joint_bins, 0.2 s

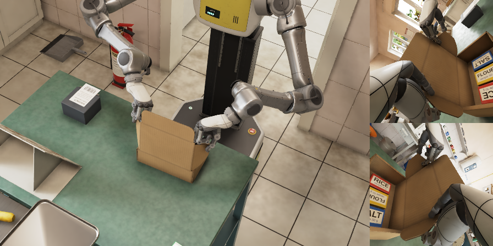R joints 61 51 -67 108 37 -40 19, 722 -73 1008, 47 2 -88, 43 87 25, 19, tips 14 24 134, 17 72 136, 7 47 80, -11 44 71. L joints 37 40 -25 110 51 -61 -20, 722 178 1010, 47 -3 -88, -43 87 -26, 14, tips 15 -27 133, 18 -69 134, 7 -47 78, -11 -44 70. Torso joints 749. Base. Camera 1736 526 2362, -61 -25 -75, -43 90 5

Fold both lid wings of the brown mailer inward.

130 127 127 128 133 128 128 39 128 127 128 128 125 128 128 128 128 128 128 128 130 128 128 127 132 127 128 0 129 120 125 129 136 125 128 128 126 128 128 127 128 128 128 128
